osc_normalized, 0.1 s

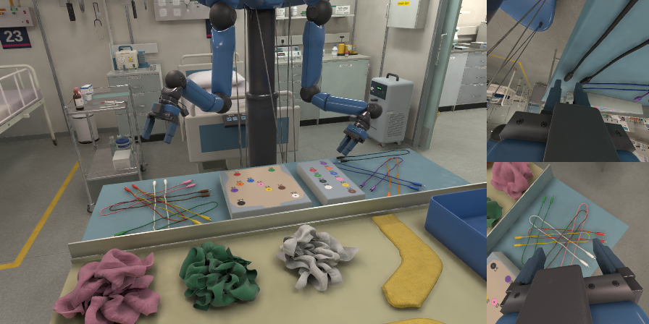R 430 -532 223, 44 -40 -80, -67 -74 0, 94. L 335 256 37, 13 -65 -75, 98 20 0, 27. Base. Camera 1573 -434 630, -89 17 -42, 20 98 -3

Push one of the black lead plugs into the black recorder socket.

[0.000, 0.000, 0.000, 0.000, 0.000, 0.000, -1.00, 0.000, -0.005, -0.033, 0.011, 0.003, -0.007, 0.43, 0.000, 0.000, 0.000]
